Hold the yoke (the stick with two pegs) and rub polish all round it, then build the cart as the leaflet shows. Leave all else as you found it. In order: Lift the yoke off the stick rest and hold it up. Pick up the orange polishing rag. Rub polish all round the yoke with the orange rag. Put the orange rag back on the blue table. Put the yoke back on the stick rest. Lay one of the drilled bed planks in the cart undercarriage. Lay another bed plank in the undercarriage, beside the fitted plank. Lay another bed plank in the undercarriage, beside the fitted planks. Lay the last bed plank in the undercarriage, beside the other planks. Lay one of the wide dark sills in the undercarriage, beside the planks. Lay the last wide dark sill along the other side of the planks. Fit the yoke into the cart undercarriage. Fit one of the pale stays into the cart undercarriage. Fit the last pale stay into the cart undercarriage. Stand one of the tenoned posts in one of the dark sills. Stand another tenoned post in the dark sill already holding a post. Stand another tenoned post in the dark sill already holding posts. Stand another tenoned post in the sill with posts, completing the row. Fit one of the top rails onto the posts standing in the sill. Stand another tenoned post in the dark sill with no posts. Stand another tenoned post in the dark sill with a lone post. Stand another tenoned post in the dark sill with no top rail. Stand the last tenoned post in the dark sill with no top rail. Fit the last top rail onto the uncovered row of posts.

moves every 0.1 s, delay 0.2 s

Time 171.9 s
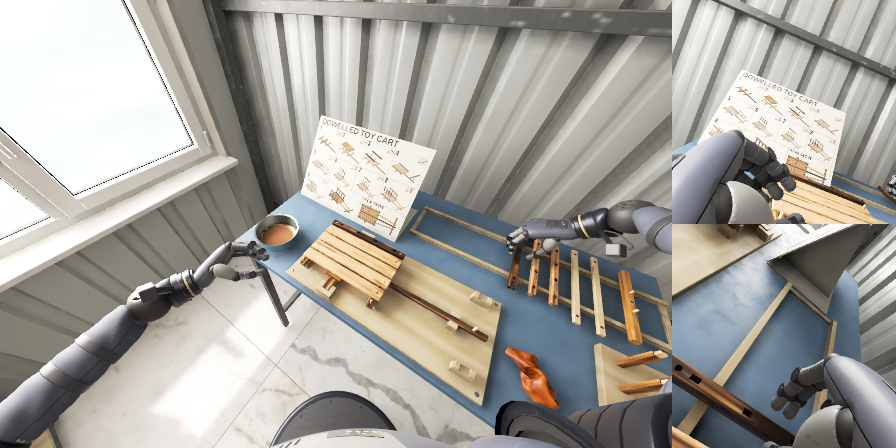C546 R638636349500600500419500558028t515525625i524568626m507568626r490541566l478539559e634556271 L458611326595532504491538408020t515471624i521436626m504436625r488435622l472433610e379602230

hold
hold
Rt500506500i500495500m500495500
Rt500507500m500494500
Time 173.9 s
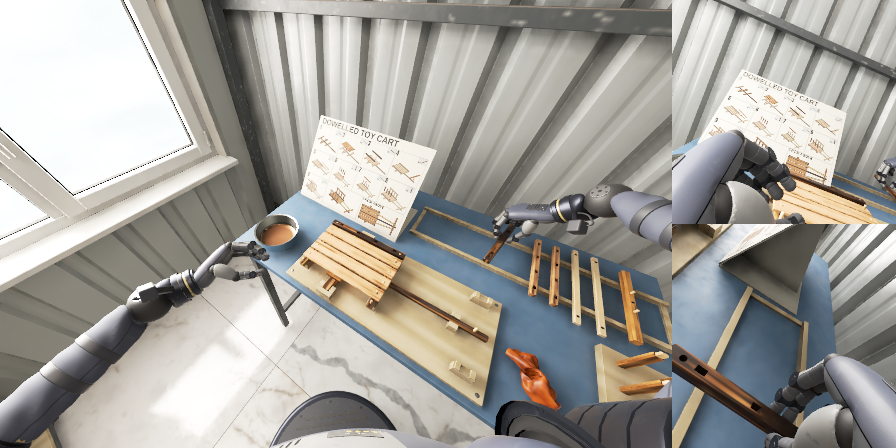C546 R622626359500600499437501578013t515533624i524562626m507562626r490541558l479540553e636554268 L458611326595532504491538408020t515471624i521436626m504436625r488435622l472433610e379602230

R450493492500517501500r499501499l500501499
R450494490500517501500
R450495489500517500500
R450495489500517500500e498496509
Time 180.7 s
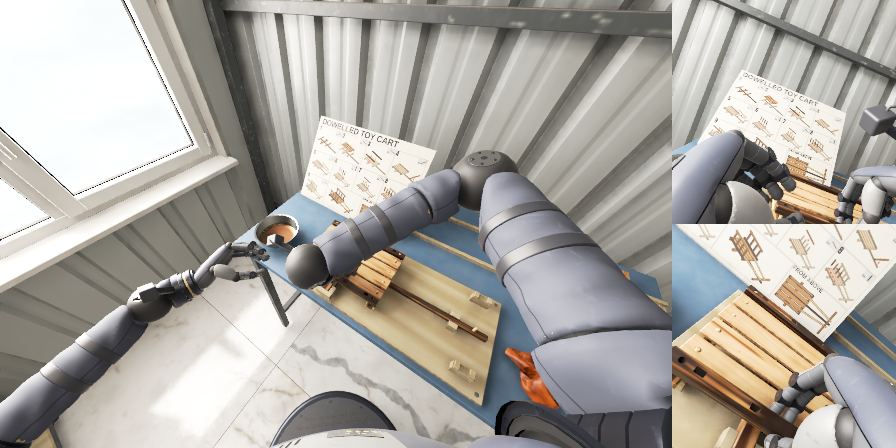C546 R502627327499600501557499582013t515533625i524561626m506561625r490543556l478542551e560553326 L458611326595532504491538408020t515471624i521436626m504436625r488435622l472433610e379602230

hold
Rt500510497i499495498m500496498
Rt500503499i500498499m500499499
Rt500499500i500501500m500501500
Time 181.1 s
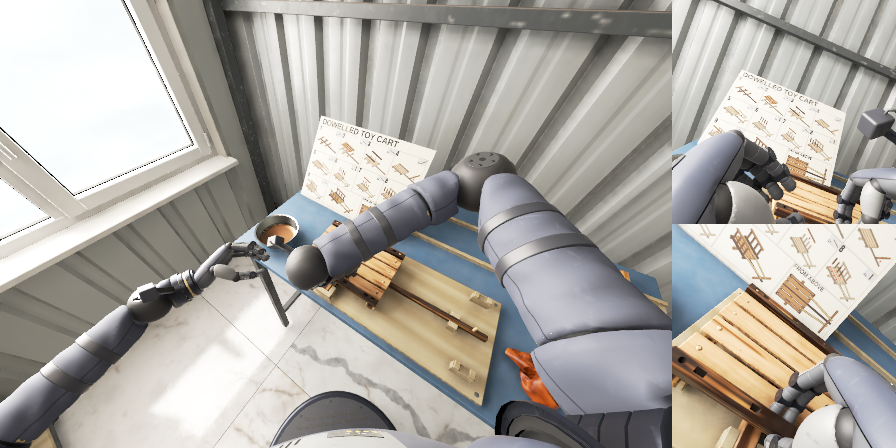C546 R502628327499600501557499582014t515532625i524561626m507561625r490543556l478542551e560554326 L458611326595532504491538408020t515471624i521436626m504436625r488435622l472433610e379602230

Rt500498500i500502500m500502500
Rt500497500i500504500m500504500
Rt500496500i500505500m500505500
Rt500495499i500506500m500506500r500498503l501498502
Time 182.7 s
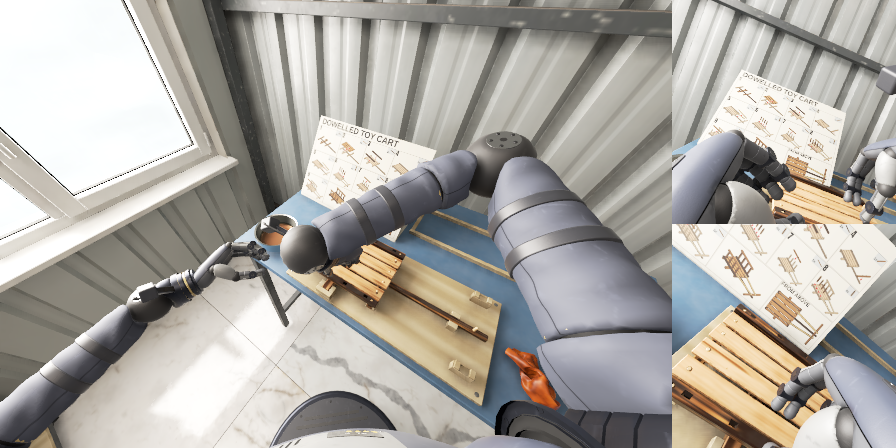C546 R502613327499600501557499582029t514525625i524568625m507568625r490540566l478539559e561543325 L458611326595532504491538408020t515471624i521436626m504436625r488435622l472433610e379602230

hold
R501500500
hold
B500500506
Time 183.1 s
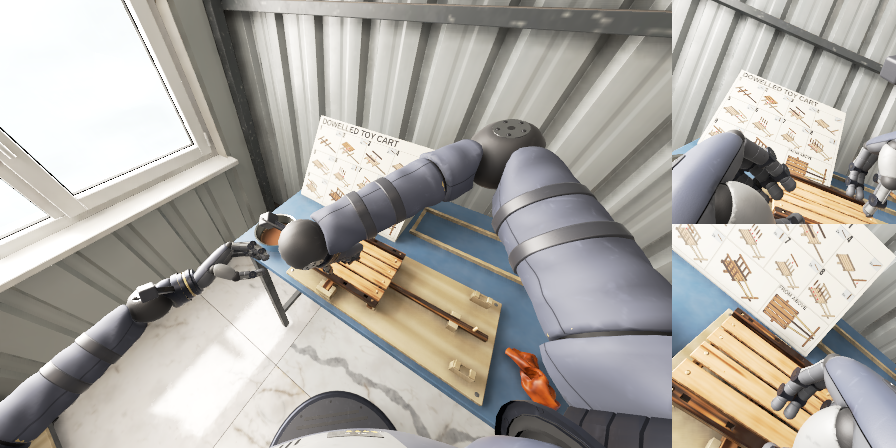C546 R502612327499600501557499582029t514525625i524568625m507568625r490540566l478539559e561541325 L458611326595532504491538408020t515471624i521436626m504436625r488435622l472433610e379602230

B501500516
B502500528
B503500538
R498500500 L499500500 B504500547
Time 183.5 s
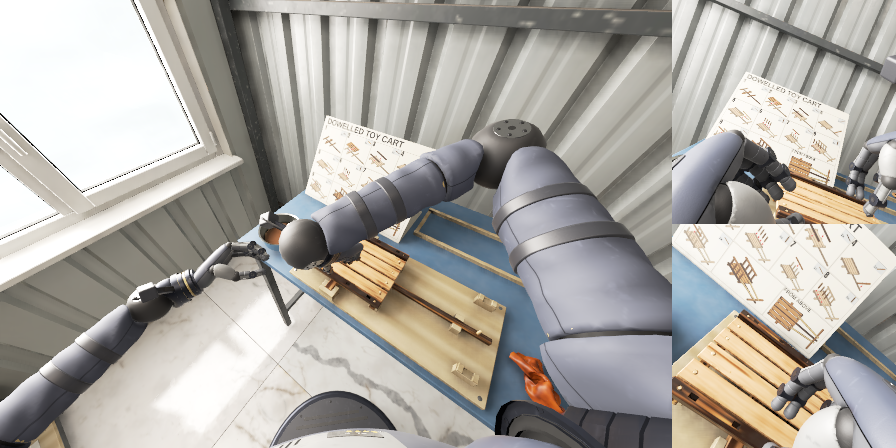C546 R502612327499600501557499582029t514525625i524568625m507568625r490540566l478539559e563541324 L458611326595532504491538408020t515471624i521436626m504436625r488435622l472433610e379602232

L499500499 B504500556
L499500499 B504500564
B505500570
B506500574
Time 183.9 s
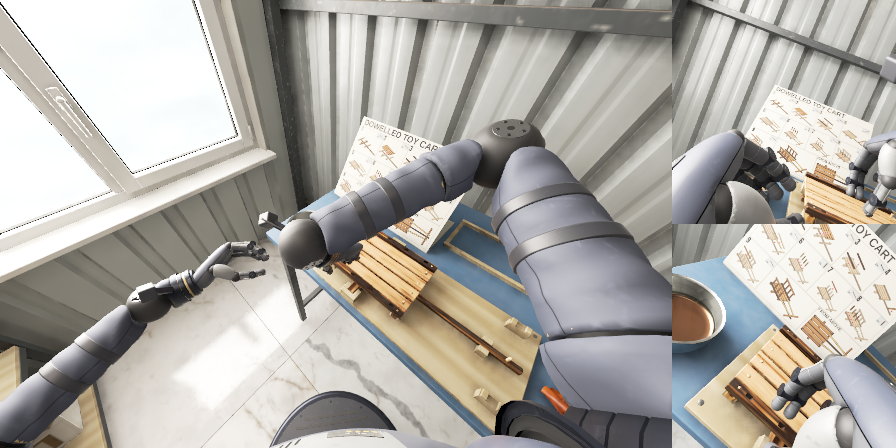C546 R501612327499600501557499582029t514525625i524568625m507568625r490540566l478539559e564541323 L458611326595532504491538408020t515471624i521436626m504436625r488435622l472433610e379602233

B506500577
B506500578
R500500499 B506500578
B505500577
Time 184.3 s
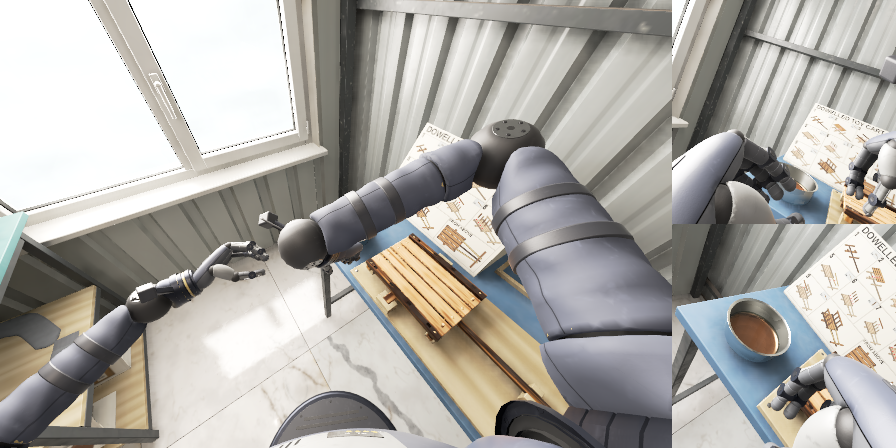C546 R501612327499600501557499582029t514525625i524568625m507568625r490540566l478539559e561541325 L458611326595532504491538408020t515471624i521436626m504436625r488435622l472433610e379602230

B505500573
B505500567
B505500561
B504500553
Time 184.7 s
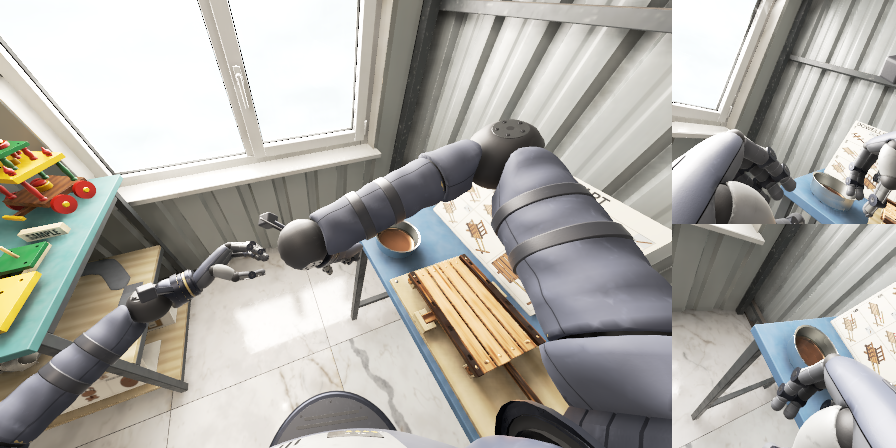C546 R502612327499600501557499582029t514525625i524568625m507568625r490540566l478539559e561541325 L458611326595532504491538408020t515471624i521436626m504436625r488435622l472433610e379602230

B503500544
B502500533
B502500522
R502500500 B501500511
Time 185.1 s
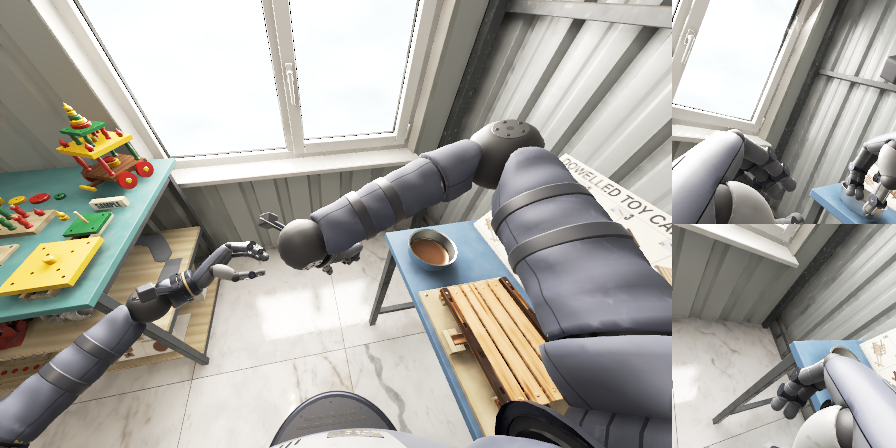C546 R502612327499600501557499582029t514525625i524568625m507568625r490540566l478539559e561541325 L458611326595532504491538408020t515471624i521436626m504436625r488435622l472433610e379602230

L502500501 B497500502
B487500496
B475500492
B462501489
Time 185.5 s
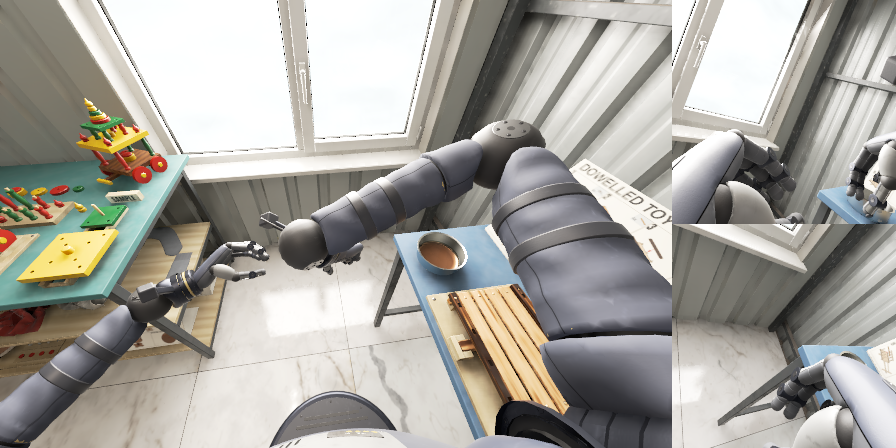C547 R502613327499600501557500582029t514525625i524568625m507568625r490540566l478539559e561541324 L459611326595532503491538408020t515471624i521436626m504436625r488435622l472433610e379602229

B452501486
B445501485
B440501485
B437501484
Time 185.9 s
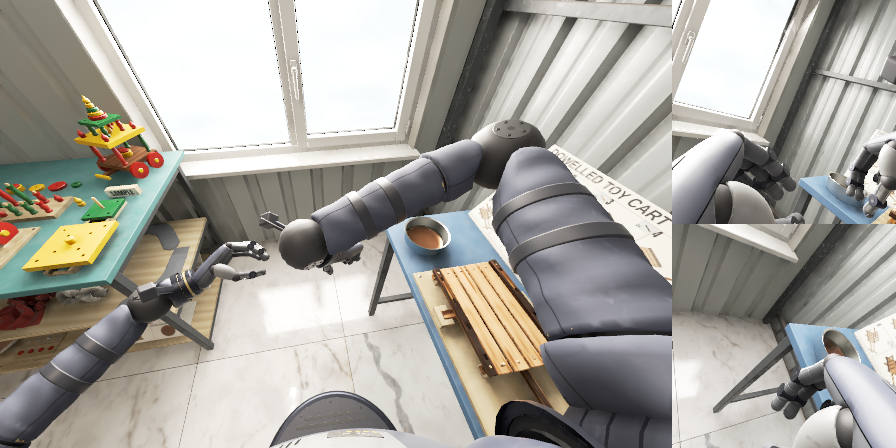C546 R502613327499600501557499582029t514525625i524568625m507568625r490540566l478539559e561541325 L458611326595532503491538408020t515471624i521436626m504436625r488435622l472433610e379602230

B438501485
B442501485
B447501487
B456501490
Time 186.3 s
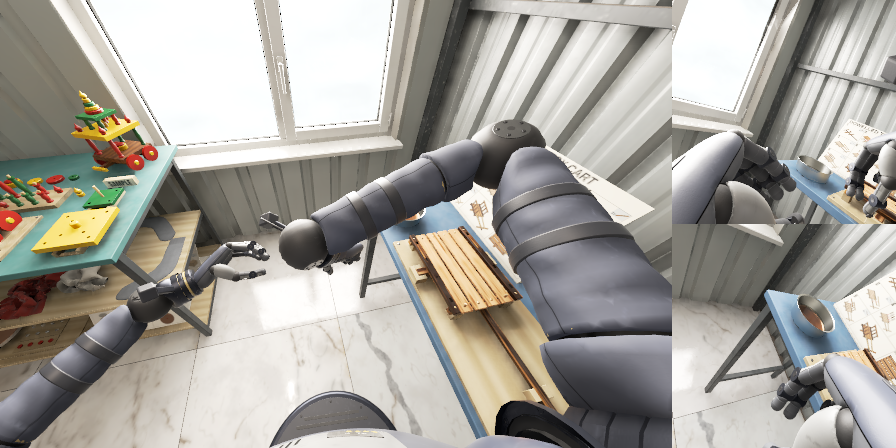C546 R502612328499600502557499582029t514525625i524568625m507568625r490540566l478539559e560541329 L458611326595532504491538408020t515471624i521436626m504436625r488435622l472433610e378602233

B467501493
B479500496
B491500499
hold
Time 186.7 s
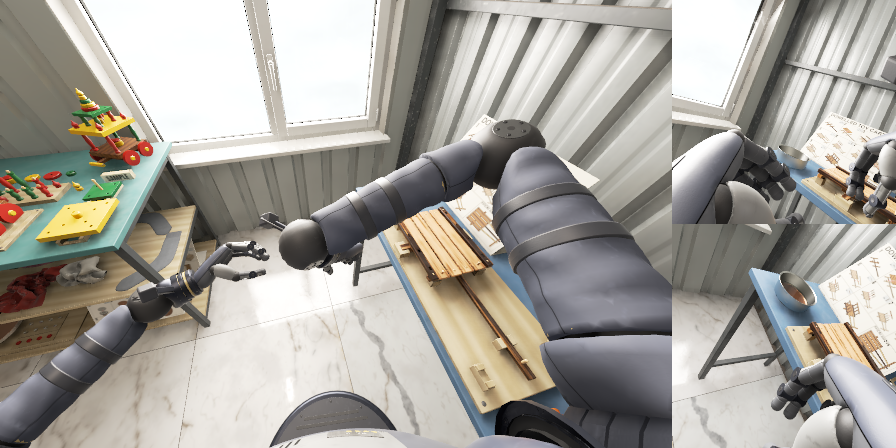C546 R502612328499600502557499582029t514525625i524568625m507568625r490540566l478539559e561541327 L458611326595532504491538408020t515471624i521436626m504436625r488435622l472433610e379602232

B499500500
B498500499
B497500499
B495500499
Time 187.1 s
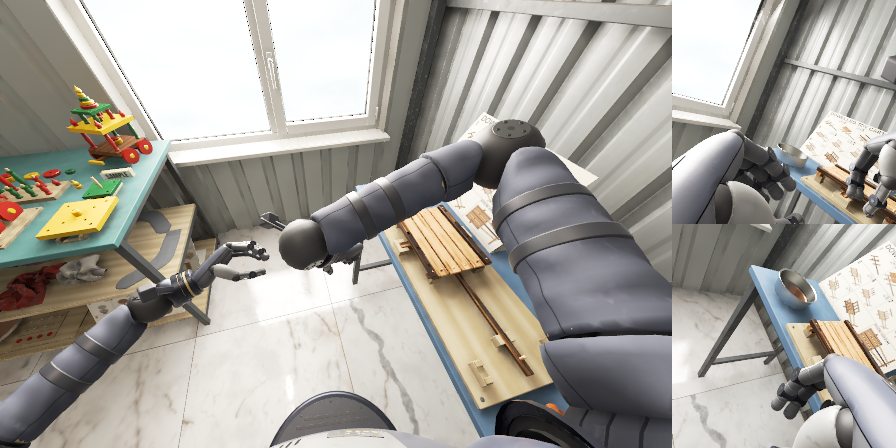C546 R502613327499600501557499582029t514525625i524568625m507568625r490540566l478539559e561541325 L458611326595532504491538408020t515471624i521436626m504436625r488435622l472433610e379602230

B494500499
B494500498
B493500498
B492500498
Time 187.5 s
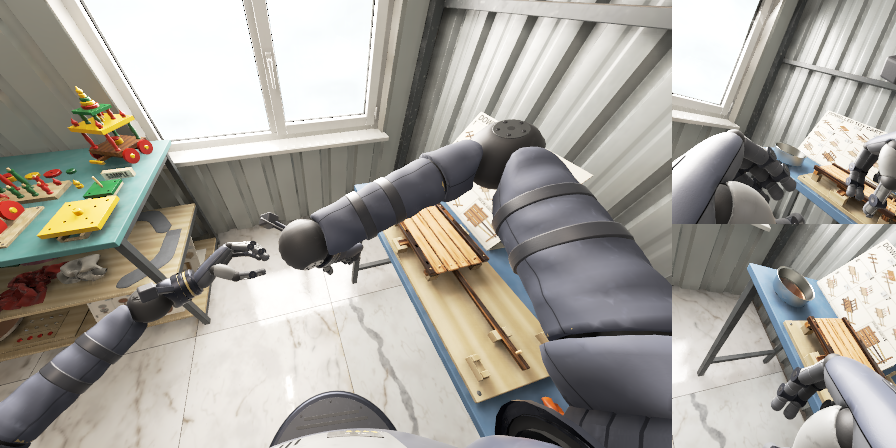C546 R502613327499600501557499582029t514525625i524568625m507568625r490540566l478539559e561541326 L458611326595532504491538408020t515471624i521436626m504436625r488435622l472433610e379602230

B492500498
B491500497
B490500497
B490500497
